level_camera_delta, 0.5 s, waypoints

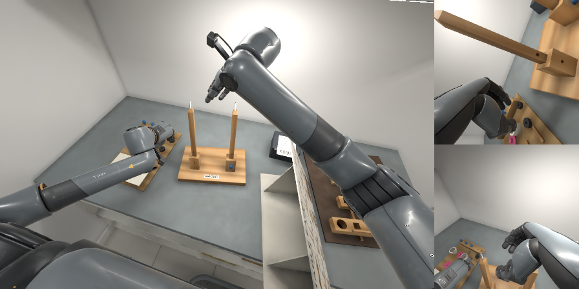R -17 324 487, -56 83 -1, 23 17 96, 37, tips 17 20 124, 26 73 125, 6 73 124, -15 73 121. L -220 561 507, -32 88 34, -55 12 -83, 29, tips 17 -24 123, 26 -70 125, 6 -70 125, -13 -40 66. Base. Head 17 49. Camera 685, 0 75 66, 100 0 0

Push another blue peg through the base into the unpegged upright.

R451568516500484504501t500500500i500500500m500500500r500499500 L455505598478461467501t500499500i500500500m500501500r500499500 B500500500 E500500
